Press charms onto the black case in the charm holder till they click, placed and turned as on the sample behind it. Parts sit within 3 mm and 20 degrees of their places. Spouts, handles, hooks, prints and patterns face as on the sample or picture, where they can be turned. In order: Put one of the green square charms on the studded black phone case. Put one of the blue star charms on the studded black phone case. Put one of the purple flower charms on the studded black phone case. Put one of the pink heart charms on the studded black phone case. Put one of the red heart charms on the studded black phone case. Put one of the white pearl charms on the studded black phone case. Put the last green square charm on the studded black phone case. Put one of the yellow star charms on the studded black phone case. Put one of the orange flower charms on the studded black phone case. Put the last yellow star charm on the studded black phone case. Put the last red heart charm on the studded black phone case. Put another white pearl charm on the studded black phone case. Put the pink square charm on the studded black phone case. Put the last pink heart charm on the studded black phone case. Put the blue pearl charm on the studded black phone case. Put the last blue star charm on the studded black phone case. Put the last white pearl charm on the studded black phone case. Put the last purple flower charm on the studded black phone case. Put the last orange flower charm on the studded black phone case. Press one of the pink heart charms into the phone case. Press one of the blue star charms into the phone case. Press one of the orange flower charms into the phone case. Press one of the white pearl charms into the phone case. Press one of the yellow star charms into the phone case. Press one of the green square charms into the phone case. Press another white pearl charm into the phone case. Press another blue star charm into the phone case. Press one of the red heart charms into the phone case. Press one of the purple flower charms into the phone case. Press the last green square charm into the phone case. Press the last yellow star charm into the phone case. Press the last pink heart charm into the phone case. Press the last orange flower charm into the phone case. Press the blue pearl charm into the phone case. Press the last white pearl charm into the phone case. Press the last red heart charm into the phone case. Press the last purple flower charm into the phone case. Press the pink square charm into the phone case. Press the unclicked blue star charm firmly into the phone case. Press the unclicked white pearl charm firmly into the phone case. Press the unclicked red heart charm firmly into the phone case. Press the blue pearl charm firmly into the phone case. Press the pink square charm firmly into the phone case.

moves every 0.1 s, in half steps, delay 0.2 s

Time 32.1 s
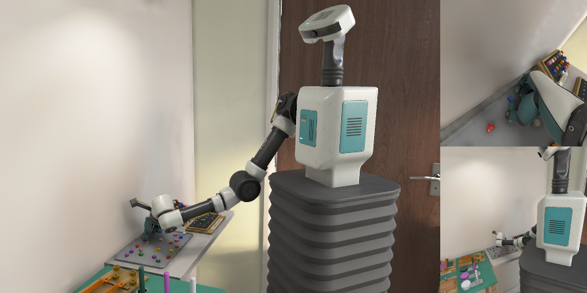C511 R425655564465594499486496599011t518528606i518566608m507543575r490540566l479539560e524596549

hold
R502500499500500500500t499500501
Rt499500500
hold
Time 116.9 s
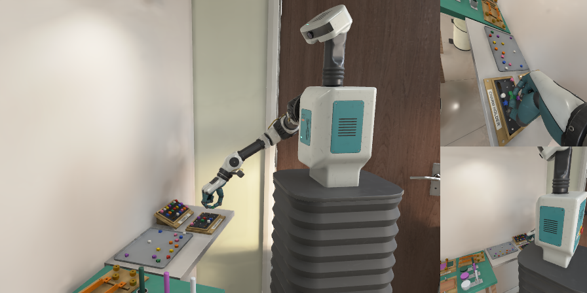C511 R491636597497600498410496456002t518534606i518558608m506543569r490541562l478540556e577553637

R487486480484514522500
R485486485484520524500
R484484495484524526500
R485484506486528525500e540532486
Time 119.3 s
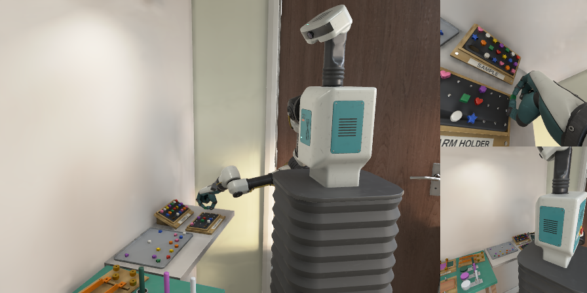C511 R482646618492599510415487551002t518534606i518558608m506543569r490541562l478540556e589593605

R486500469493492495500
R492500481496494497500
R495498491
hold
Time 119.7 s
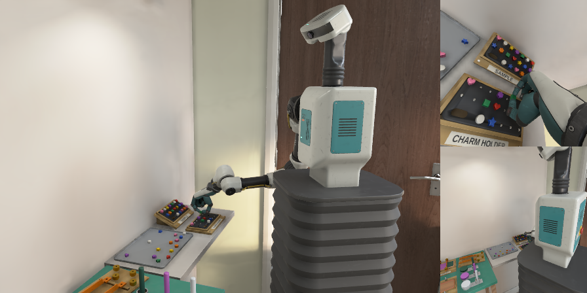C511 R479648609497600502411496545002t518534606i518558608m506543569r490541562l478540556e583597599

hold
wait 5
R500498500
hold
hold
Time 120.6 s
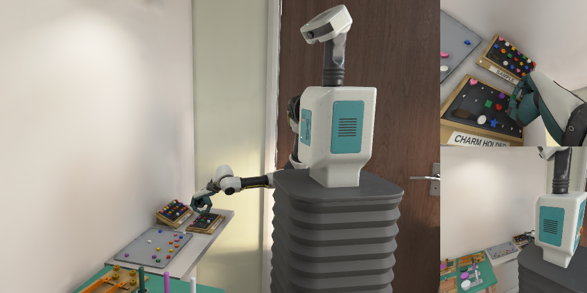C511 R479647609497600502410496544002t518534606i518558608m506543569r490541562l478540556e583597599

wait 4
R500502496
R500506496497502499500
R500510496
R498510496
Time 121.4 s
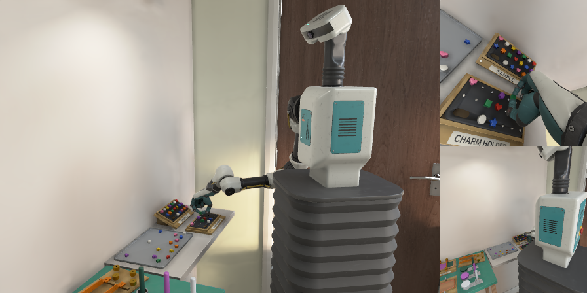C511 R479648609497600502410496544002t518534606i518558608m506543569r490541562l478540556e583597599

R499510498
R499506498
R499504498
hold
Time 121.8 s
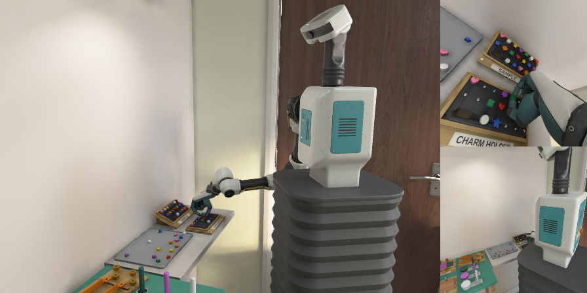C511 R479651609497600501411497545002t518534606i518558608m506543569r490541562l478540556e583598598

Rt501502499
hold
hold
Rt500501500i500499500
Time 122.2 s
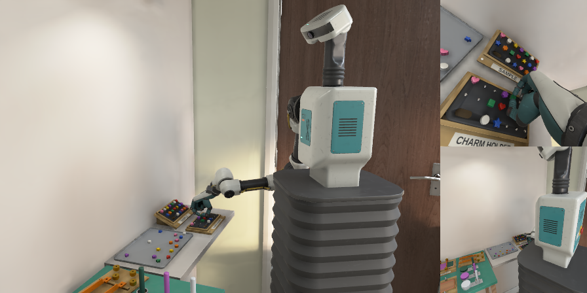C511 R478651609497600501411497545001t518534606i518558608m506543569r490541562l478540556e583598597

Rt499500500i500499500
Rt500497500i500502500
Rt500495501i500504500
Rt500493502i499508500m500500501r500500501l500500501
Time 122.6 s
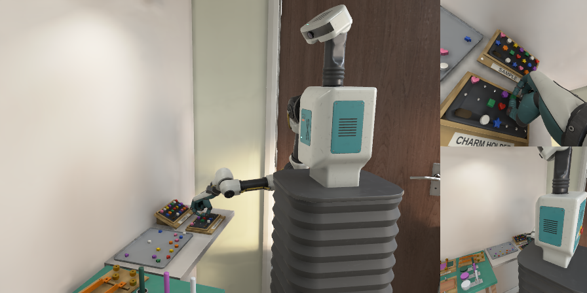C511 R479651609497600501411497545002t518534606i518558608m506543569r490541562l478540556e583598598

Rt499496500m500500502r500500502
Rt499499500i499504500m500500504l500499503
Rm500500504r500500502
Rt500501500r500500502
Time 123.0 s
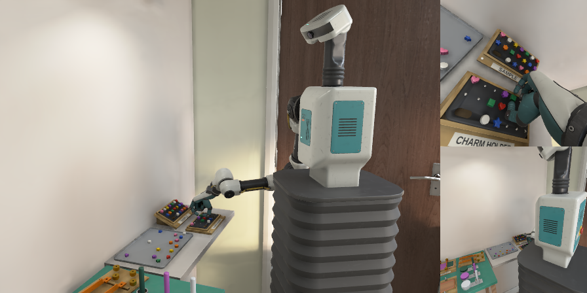C511 R479651609497600501411497545012t518527607i518565608m506543570r490541563l478540557e583598597

R499496498
R499494498r500499501
R499492498l501500500
R501488497
R501484497
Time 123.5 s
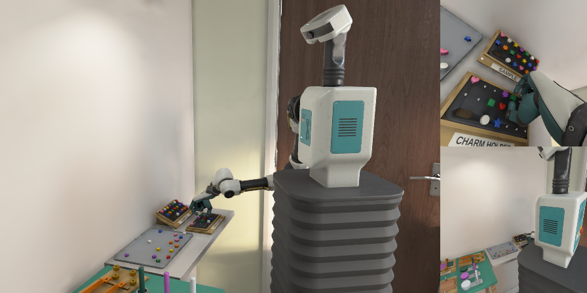C511 R478651609497600501411497545011t517528607i517566608m506543574r490541565l478539559e582598598

R499480498
R499478498
R499478494500496500500
R494480485500490500500
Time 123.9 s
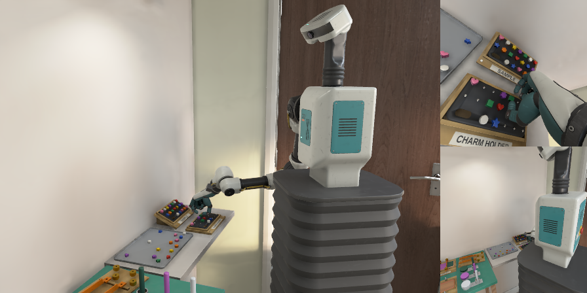C511 R479648609497600501411497545011t517528607i517566608m506543574r490540566l479539559e583597599

R489482470500482500500
R480486449500476500500
R473490428500470500500
R468494413501466502500
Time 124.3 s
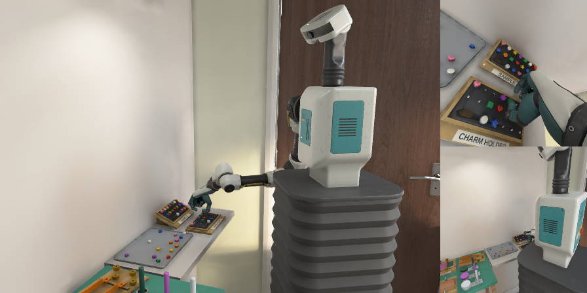C511 R478645606497600501408497539011t517528607i517566608m506543574r490540566l479539559e582597600

R465496403501464502500
R464498401500466500500
R468498413500466500500
R473498426500464500500
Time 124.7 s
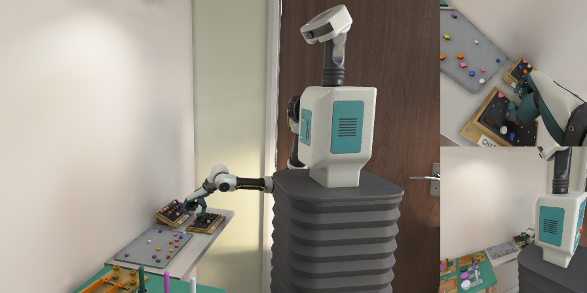C511 R471644590496600501401496517011t517528607i517566608m506543574r490540566l479539559e577603587

R479498443500466500500
R486498460500472500500
R492498472500478500500
R496496484500486500500
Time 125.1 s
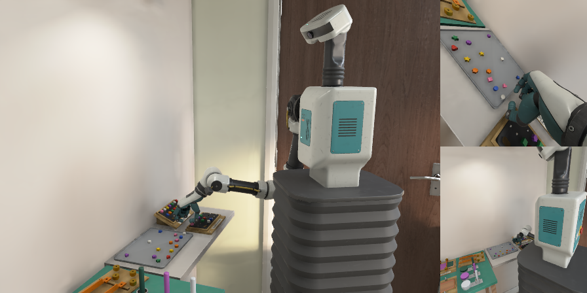C511 R465644574496600500400496492011t517528607i517566608m506543574r490540566l479539559e570606575

R497496490
R500498496500498500500
hold
hold
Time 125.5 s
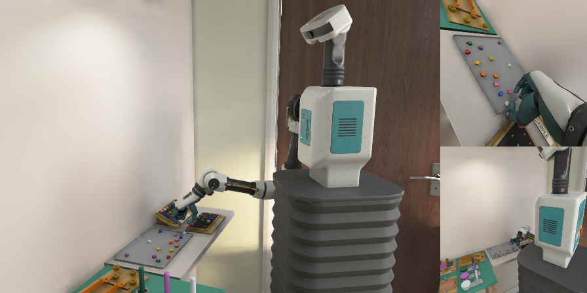C511 R464644570496600500402496481011t517528607i517566608m506543574r490540566l479539559e568606574

hold
B500500505
B500500518
B500500536
B500500551
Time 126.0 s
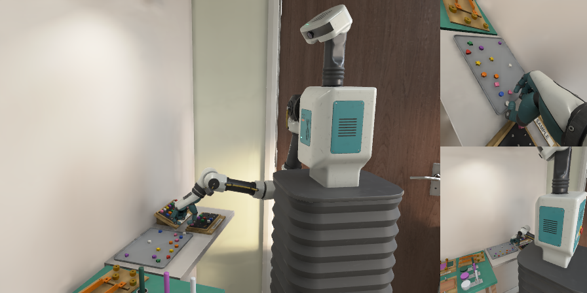C511 R464644570496600499402496480011t517528607i517566608m506543574r490540566l479539559e568606574

B500500559
B500500559
B500500550
B500500535
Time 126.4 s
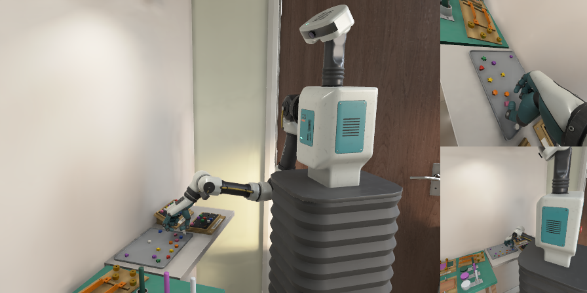C511 R457644553496600499406496467011t517528607i517566608m506543574r490540566l479539559e560606571

R502496499 B500500516
hold
hold
hold
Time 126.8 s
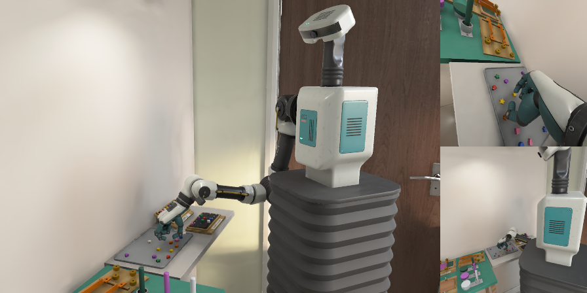C511 R454644538497600499410497457011t517528607i517566608m506543574r490540566l479539559e554606568

hold
hold
R501502497
R501508497
R501516497
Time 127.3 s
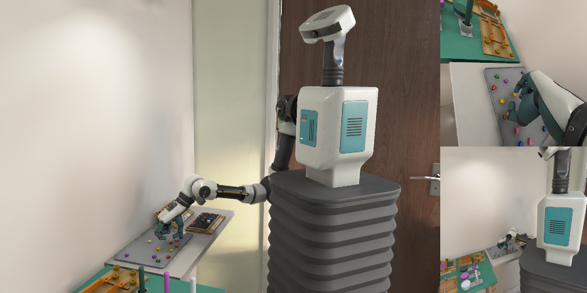C511 R454644539497600499410496457011t517528607i517566608m506543574r490540566l479539559e554606568

R502518499
R502522499
R501522497
R501518497
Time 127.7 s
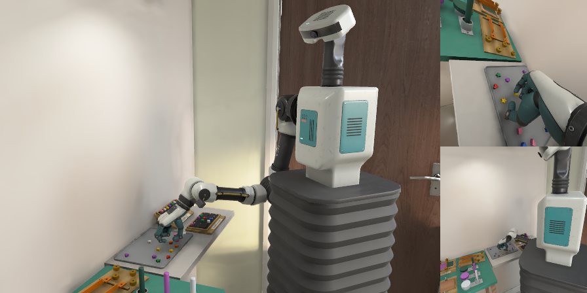C511 R454647539497600499410496457011t517528607i517566608m506543574r490540566l479539559e554606567

R501514497
R501510497
R502506499
hold
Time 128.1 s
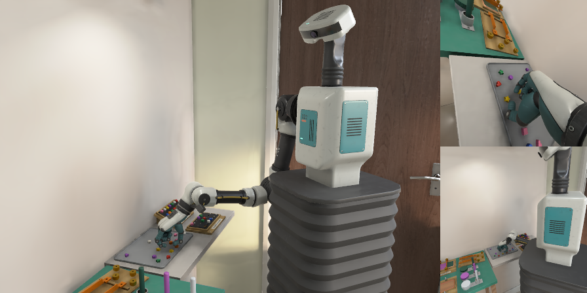C511 R454651538497600498410496457011t517528607i517566608m506543574r490540566l479539559e555606567

hold
hold
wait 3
R503500496500508500500
R506502495498518501500
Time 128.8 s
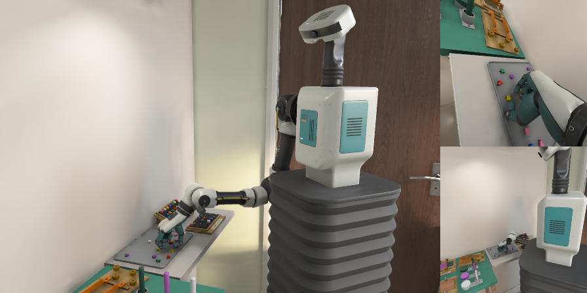C511 R454653539497600499410496457011t517528607i517566608m506543574r490540566l479539559e555606567

R508502494498522501500
R508500494500522500500
R504504495
R503506496502506499500
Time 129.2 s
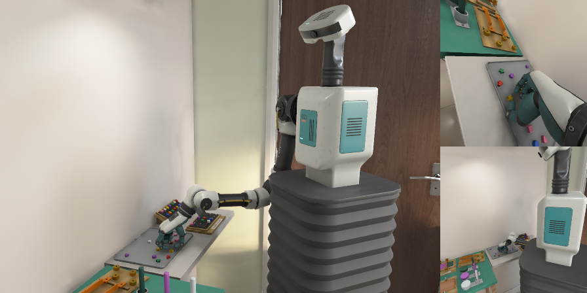C511 R455653538496600498406496466011t517528607i517566608m506543574r490540566l479539559e557607564

R497504499
R494500497
R490498494
R485498492
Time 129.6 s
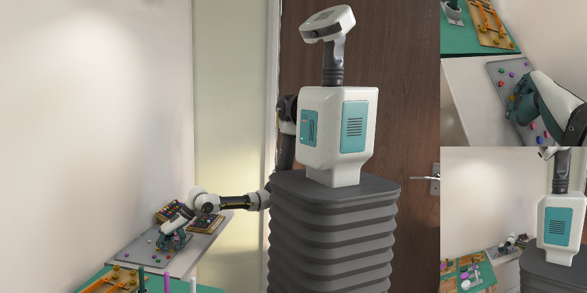C511 R455655538497600499404496472011t517528607i517566608m506543574r490540566l479539559e558607561

R483498493
R483498493
R483496493
R488496495
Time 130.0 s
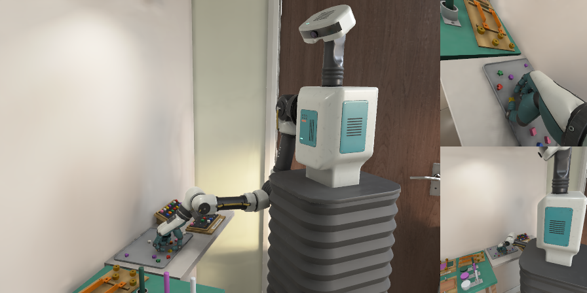C511 R452655537497600499404497472011t517528607i517566608m506543574r490540566l479539559e555607560

hold
R504492498
R509490500
R510486502
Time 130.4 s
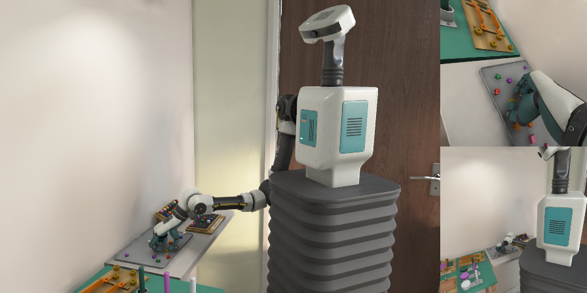C511 R449655536497600499404496472011t517528607i517566608m506543574r490540566l479539559e552606559

hold
R504492500
hold
hold
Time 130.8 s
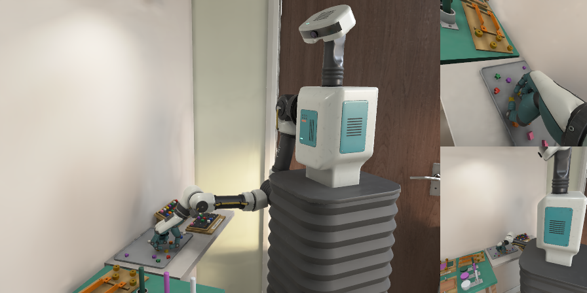C511 R451653536496600499404496472011t517528607i517566608m506543574r490540566l479539559e553607560

hold
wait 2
R501498497501494502500
R499496498499486503500
R500496500500476500500
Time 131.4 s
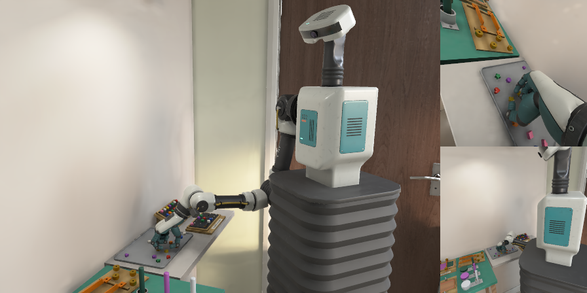C511 R451653536496600499404496472011t517528607i517566608m506543574r490540566l479539559e554607560

R498496501500470500500
R498496501500464500500
R498496501500462500500
R497496499500462500500
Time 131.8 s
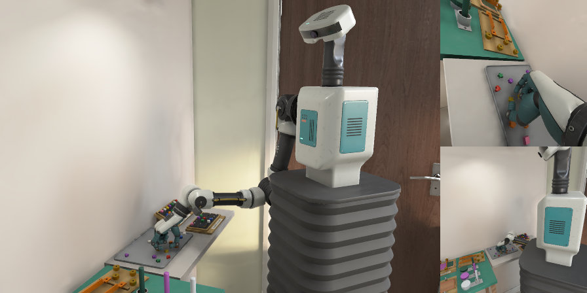C511 R451652536496600498411496456011t517528607i517566608m506543574r490540566l479539559e552606564

R497496499500462500500
R497496499500464500500
R498496501500464500500
R500496500500462500500
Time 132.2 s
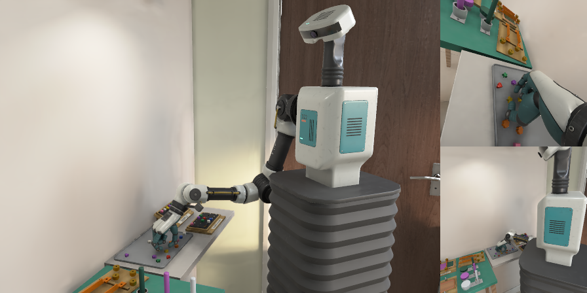C511 R450652537497600497428496430011t517528607i517566608m506543574r490540566l479539559e545604571

R500498500500462500500
R499498498500468500500
R499498498499474498500
R500498500499480498500
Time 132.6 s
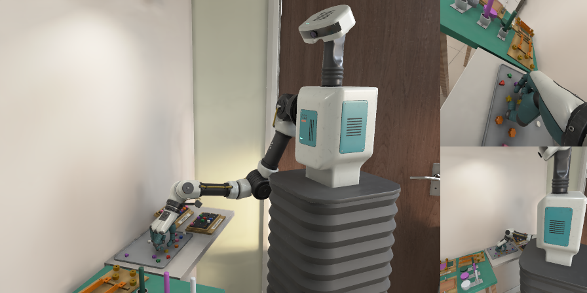C511 R450652537497600497446496416011t517528607i517566608m506543574r490540566l479539559e541602573

R502498499500488500500
hold
hold
hold
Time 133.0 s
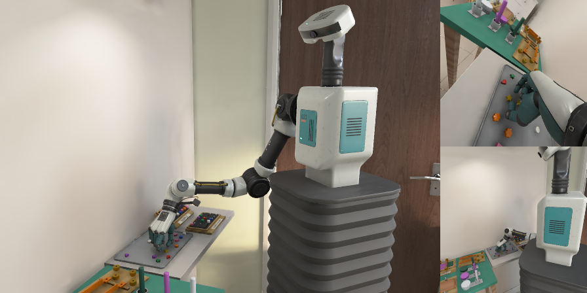C511 R449653537498600496457496410011t517528607i517566608m506543574r490540566l479539559e536600574

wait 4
R502502499
R500508500
R500510500500502500500
R500508500
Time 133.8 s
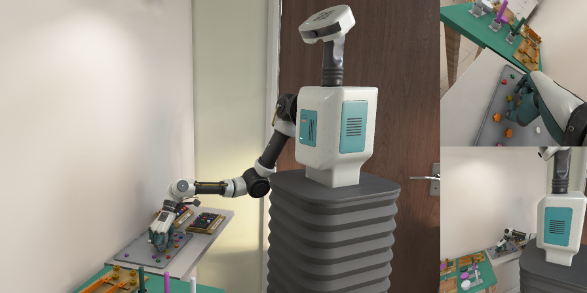C511 R450653537498600496457496410011t517528607i517566608m506543574r490540566l479539559e537600574

R502506499
hold
hold
hold
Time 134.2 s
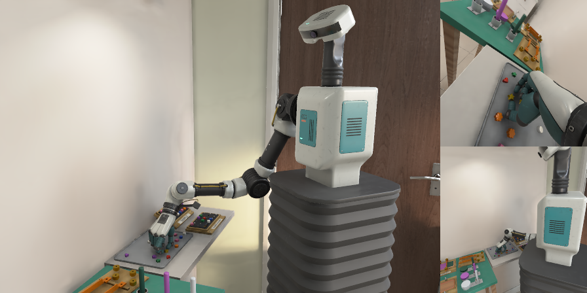C511 R449656537498600496456496410011t517528607i517566608m506543574r490540566l479539559e536600573

R502500499t500505500i501495500
R502502499
Ri501495500
Ri500495500
Ri500495500
Rt500501500i500495500
